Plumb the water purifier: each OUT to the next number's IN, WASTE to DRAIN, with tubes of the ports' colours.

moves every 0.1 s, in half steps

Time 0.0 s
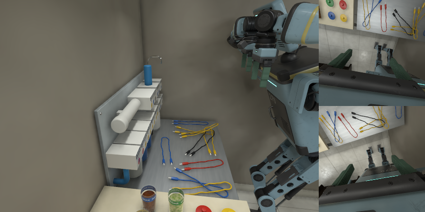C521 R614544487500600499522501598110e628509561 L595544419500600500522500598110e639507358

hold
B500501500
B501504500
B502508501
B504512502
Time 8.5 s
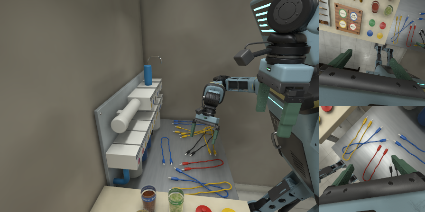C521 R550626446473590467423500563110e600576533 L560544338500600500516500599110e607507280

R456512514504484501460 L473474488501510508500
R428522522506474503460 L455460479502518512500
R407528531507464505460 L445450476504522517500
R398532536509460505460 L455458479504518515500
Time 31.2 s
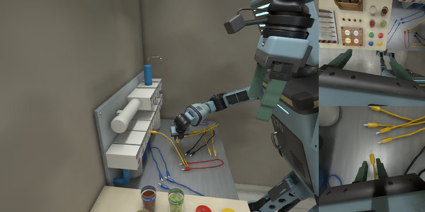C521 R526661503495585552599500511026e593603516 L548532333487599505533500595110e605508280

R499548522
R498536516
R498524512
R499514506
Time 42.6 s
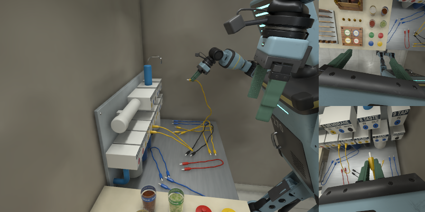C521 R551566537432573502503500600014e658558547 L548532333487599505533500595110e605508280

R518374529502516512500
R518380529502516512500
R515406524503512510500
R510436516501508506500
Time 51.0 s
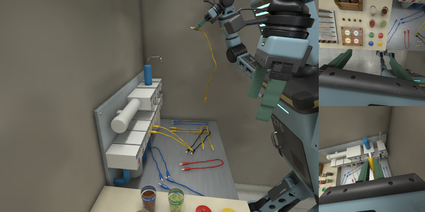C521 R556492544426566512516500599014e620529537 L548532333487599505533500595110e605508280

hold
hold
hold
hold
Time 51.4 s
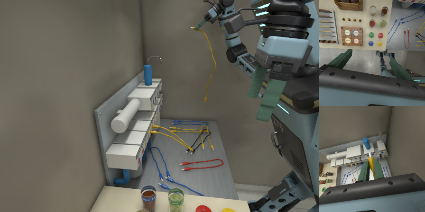C521 R556492544426566512516500599014e620529537 L548532333487599505533500595110e605508280

hold
hold
R485512492
R468528485
R447548476
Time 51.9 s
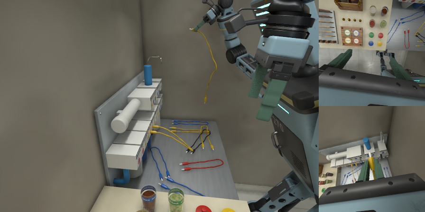C521 R553495542426566512516500599014e619531537 L548532333487599505533500595110e605508280

R432560470
R426566465
R428564465
R428564465500498500500
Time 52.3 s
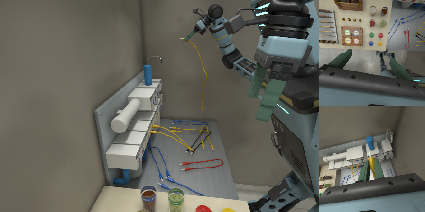C521 R537509535426566512516500599014e615539539 L548532333487599505533500595110e605508280

R428564465
R426566465e478526497
R426566465e477522495
R428566465e473522492
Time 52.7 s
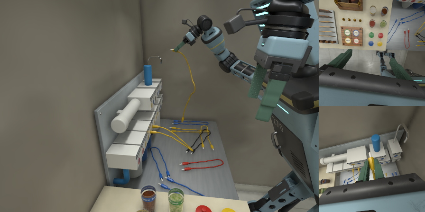C521 R521523528426566512516500599014e610545538 L548532333487599505533500595110e605508280

R430564468
R436568470
R445568472
R459574476500500498500
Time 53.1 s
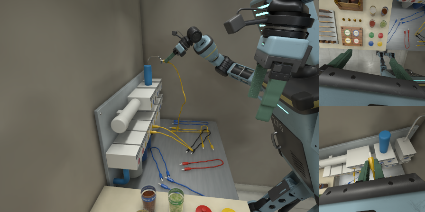C521 R507538521426566512516500599014e603550536 L548532333487599505533500595110e605508280

R471578480
R484582486499498496500
R496586489e511530510
R502590486499500494500e515530510
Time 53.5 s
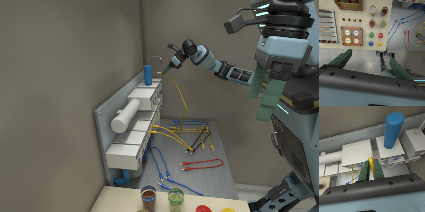C521 R503555517428568512515500599014e603558537 L548532333487599505533500595110e605508280

R507596481497500492500e517532511
R510602473497500490500
R513606468497500490500
R516610462498500488500
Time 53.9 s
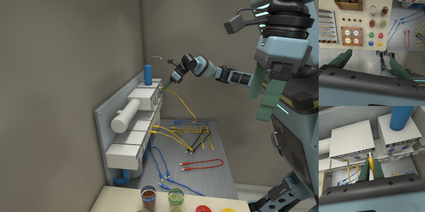C521 R505581511433574511516500599014e606567538 L548532333487599505533500595110e605508280

R517612456498500486500
R517614452498500486500e493532493
R517616450498500486500e491534491
R517614454498500488500e490536488
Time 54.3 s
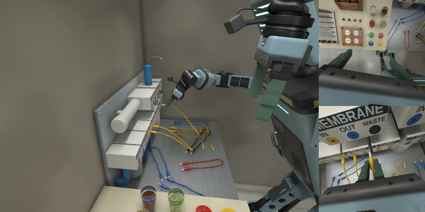C521 R508603502441580510516500599014e605573537 L548532333487599505533500595110e605508280

R510608457498500488500e486536486
R486586470497500490500
R464564487
R458538498
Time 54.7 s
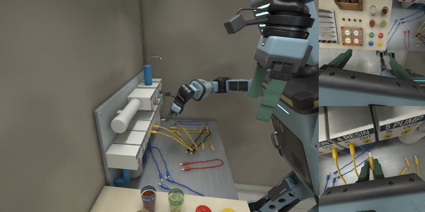C521 R505622495446584509516500599014e600580532 L548532333487599505533500595110e605508280

R463520505
R479506505
R494500501500498500500
R500498500
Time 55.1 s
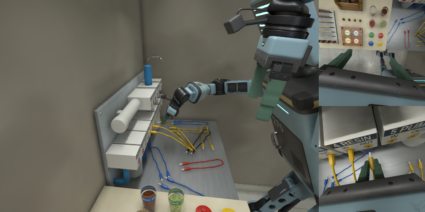C521 R500625496446584508516500599014e597582530 L548532333487599505533500595110e605508280

hold
hold
hold
hold
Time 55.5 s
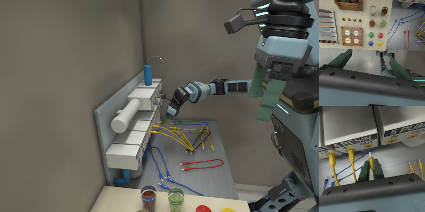C521 R500625496446584508515500599014e597582530 L548532333487599505533500595110e605508280

R490500501
R479500503
R475500502
R475500502
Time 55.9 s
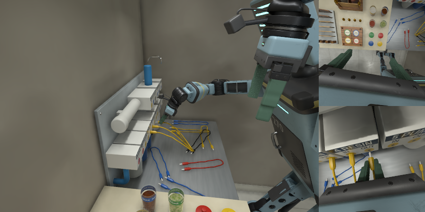C521 R497625496446584508515500599014e594582528 L548532333487599505533500595110e605508280

R471500506
R465498507
R457500506
R452500507
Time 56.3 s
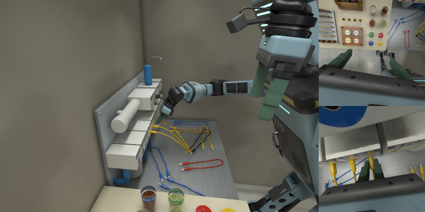C521 R493624497449586508515500599014e590582524 L549532333487599505533500594110e605508280

R454502509
R465502507
R485500504
R504500501e517496519
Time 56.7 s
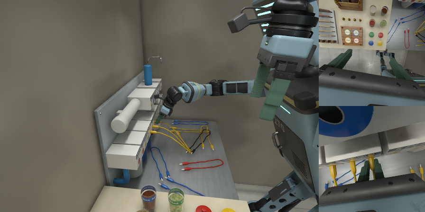C521 R492625497449586508516500599014e590582524 L549532333487599505533500595110e605508280

R508500499501500506500
hold
hold
hold
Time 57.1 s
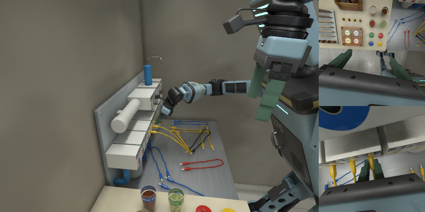C521 R492625497447584509516500599014e591581526 L547532333487599505533500595110e605508280

R502498500 B500500500
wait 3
R500500500
hold
hold
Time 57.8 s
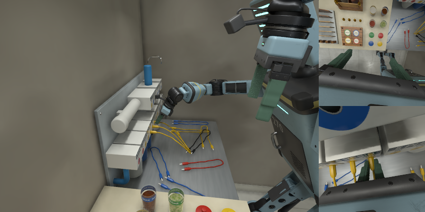C521 R492625497447584508516500599014e591581525 L548532333487599505533500595110e605508280

hold
R502500500500500500512
hold
hold
hold
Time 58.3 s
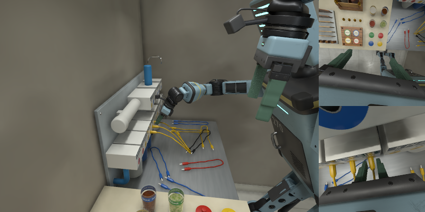C521 R492625497447584509516500599026e591581526 L548532333487599505533500595110e605508280

hold
R508490499
R521472497
R543458494500508500500
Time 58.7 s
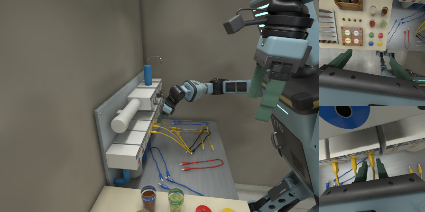C521 R495621497447584509516500599026e592580527 L547532333487599505533500595110e605508280

R568454492500518500500
R585466498500530500500
R595486512500542500500
R587514539500550498500e541498526
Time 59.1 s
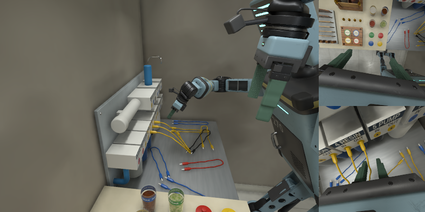C521 R514615498450584522540500592026e600578533 L548532333487599505533500595110e605508280

R569538571498552498500e543502524
R555552593498552498500e545508523
R550558600498552498500e543512520
R545562591500552498500e534514513
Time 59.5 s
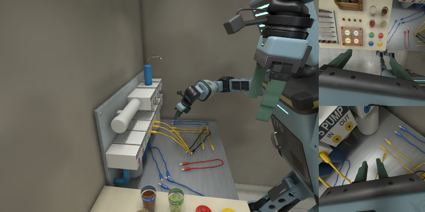C521 R526627518464585538573500569026e610580538 L548532333487599505533500595110e605508280

R540572575500552498500e520520505
R527586552500550500500
R518604529500550500500
R509592509500542500500
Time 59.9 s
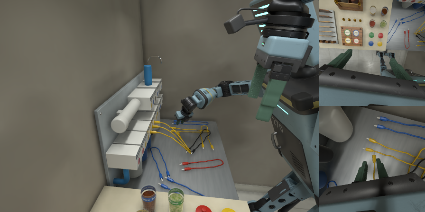C521 R531647527481585548593500537026e610587537 L548532333487599505533500595110e605508280

R506568503500530500500
R502536500500516500500
hold
R500502498
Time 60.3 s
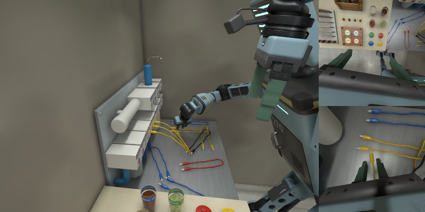C521 R532654527486586550596500527026e607592533 L548532333487599505533500595110e605508280

hold
hold
R497512506
R494532513502500500500
R493552519504502501500e492514489
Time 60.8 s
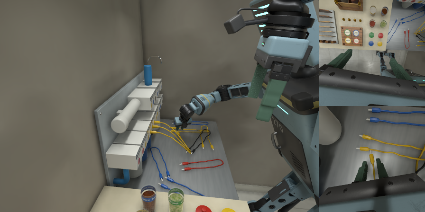C521 R531657529486585550596500527026e607593533 L548532333487599505533500595110e605508280

R491560521504502503500
R491550519
R496532512502500500500
R497514506
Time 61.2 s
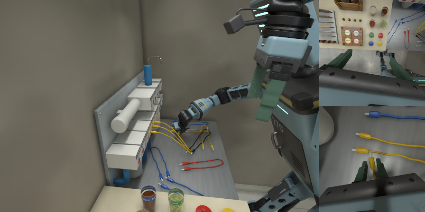C521 R530668533486584552597500526026e606597530 L548532333487599505533500595110e605508280

hold
hold
R502500500500498500474
hold
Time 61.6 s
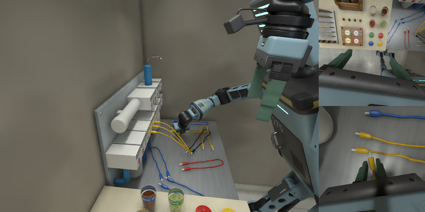C521 R530668533486584552596500527017e606597530 L548532333487599505533500595110e605508280

R500500500500500500500
hold
hold
hold
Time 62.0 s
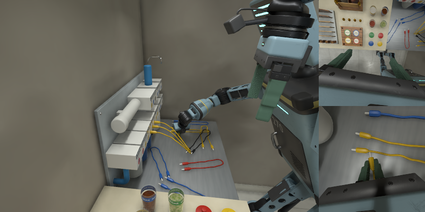C521 R530668533486584552596500527014e606597530 L548532333487599505533500595110e605508280

R501478496
R501456494500498500500
R497434492500486500500
R494420487500472500500
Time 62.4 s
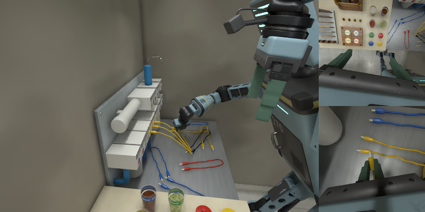C521 R529655531480584551593500537013e609591534 L548532333487599505533500595110e605508280

R488414484500456500500e526452532
R484418484500444500500e530450533
R481422481498440500500e532454529
R479424477498440500500
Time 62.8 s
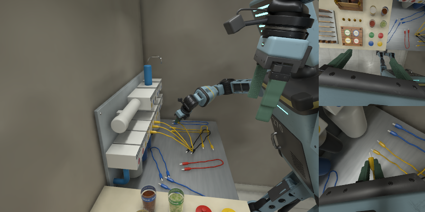C521 R526639527462584539573500569013e614584539 L548532333487599505533500595110e605508280

R472430468500438500500
R468444457500438500500
R459456446500438500500
R452466440500442500500
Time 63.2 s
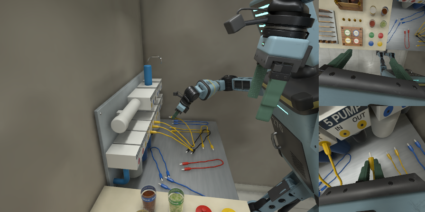C521 R518627517448584519534500594014e616578541 L548532333487599505533500595110e605508280

R440476455500456500500
R433486474500472500500
R441494491500486500500e457496480
R457498502
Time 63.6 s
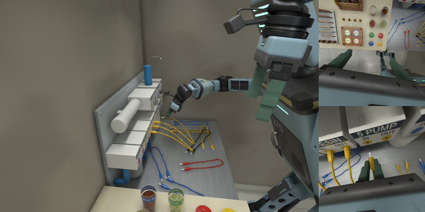C521 R505624512446584509516500599014e607578537 L547532333487599505533500595110e605508280

R477498505
R494500501500500500500
R500498500
hold
hold
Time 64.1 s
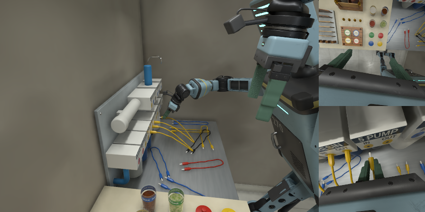C521 R503624513446584509516500599014e605578536 L548532333487599505533500595110e605508280

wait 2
R498500500
R488500502
R477500503
R475500504
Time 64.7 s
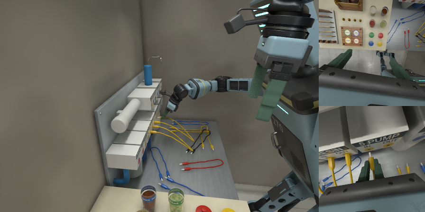C521 R499624513446584509516500599014e602578534 L548532333487599505533500595110e605508280

R475500504
R469500506
R465500505
R458500508
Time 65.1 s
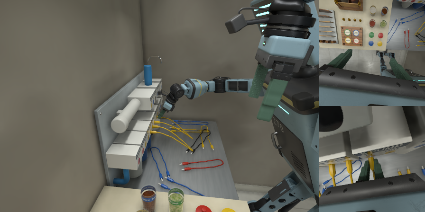C521 R495624514447585508516500599014e598579532 L548532333487599505533500595110e605508280

R454500509
R460500508
R464500509
R483498506
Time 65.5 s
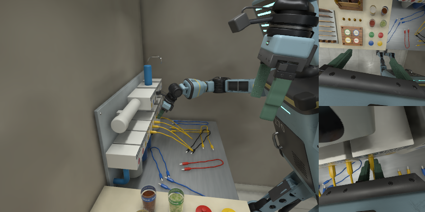C521 R495624514449586508516500599014e596579530 L549532332487599505533500595110e605508280

R502498502
R506498501
hold
hold
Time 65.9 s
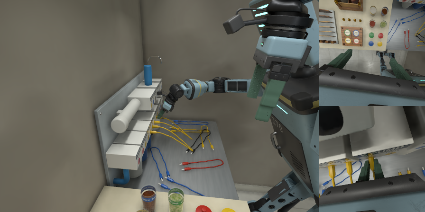C521 R495625514447584509516500599014e598579532 L547532333487599505532500595110e605508280

hold
R500500500500500500500
hold
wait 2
R502500500500500500512
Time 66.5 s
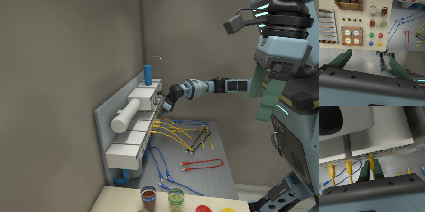C521 R495625514447584508516500599014e598579532 L547532333487599505533500595110e605508280

hold
hold
hold
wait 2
R502498500
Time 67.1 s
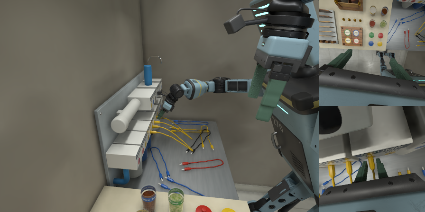C521 R495625514447584508516500599026e598579532 L548532333487599505533500595110e605508280

R510486499
R523470497500500502500
R546458493
R568454490
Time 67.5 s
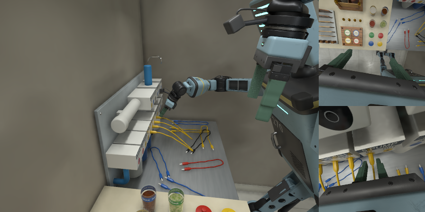C521 R500619513446584508516500599026e603577535 L547532333487599505533500595110e605508280

R583468496
R592492507
R578522536500498498500
R555542567501498496500
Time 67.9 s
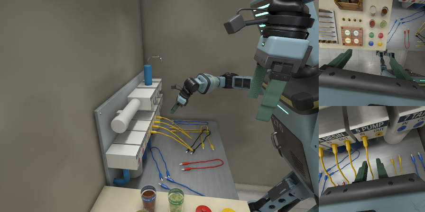C521 R518617516446584509515500599026e618575543 L548532333487599505533500595110e605508280

R540554587499498496500
R533560594498496498500e553492514
R528568585498496498500e539492510
R524578568e526506504
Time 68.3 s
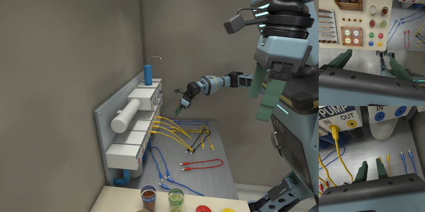C521 R526630535447585507513500599026e630574546 L548532333487599505533500595110e605508280

R514592540500498498500e506518499
R507602519500496498500e489526494
R503588505e485530492
R502560500500498498500
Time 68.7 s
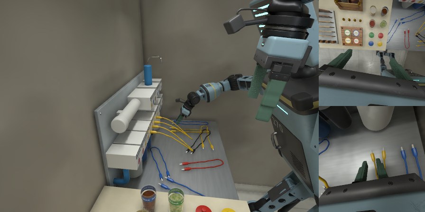C521 R528650541448585506511500599026e629579545 L547532333487599505533500595110e605508280

R500530500
R500512500
hold
hold
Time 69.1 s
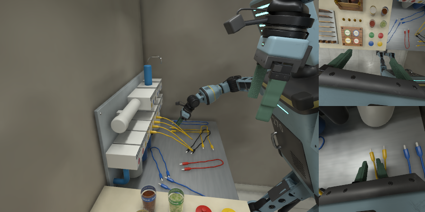C521 R528654541449586505511500599026e628580544 L548532333487599505533500595110e605508280

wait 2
R498498500
hold
R498500498
R498500498
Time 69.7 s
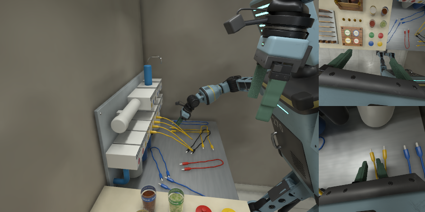C521 R527654540449586506511500599026e628580544 L548532333487599505533500595110e605508280

hold
hold
R490520503500498502500
R481542505501494506500
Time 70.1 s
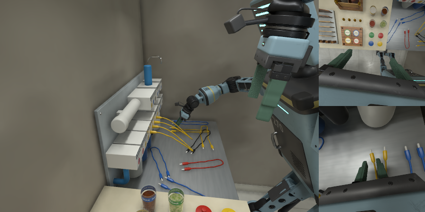C521 R526656541448585505509500600026e627581544 L548532333487599505533500595110e605508280

R475556504501492506500
R473556506499494506500
R480544501499496504500
R490524501
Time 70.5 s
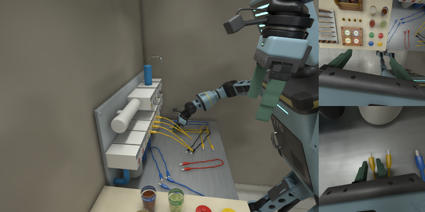C521 R521667541445583503505500600026e622588541 L547532333487599505533500595110e605508280

R496510499
hold
R500500500
R500500500500500500474
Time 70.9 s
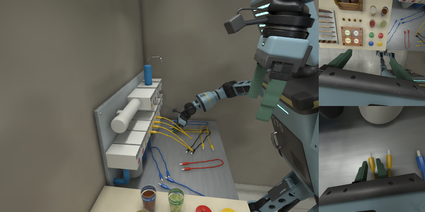C521 R521668542445583503505500600025e621589540 L548532333487599505533500595110e605508280

hold
hold
hold
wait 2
R504478501
